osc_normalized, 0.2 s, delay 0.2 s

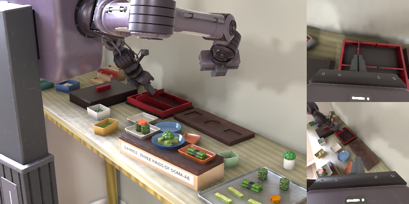R 376 -348 265, 53 55 -64, 72 -70 0, 0. L 575 93 50, 61 -9 -79, -15 -99 0, 2. Base. Camera -832 -1171 733, 70 62 -36, 66 -75 -3

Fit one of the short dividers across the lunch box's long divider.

[0.000, 0.000, 0.000, 0.000, 0.000, 0.000, 1.00, 0.001, 0.004, -0.039, 0.000, 0.000, 0.000, 0.99, 0.000, 0.000, 0.000]
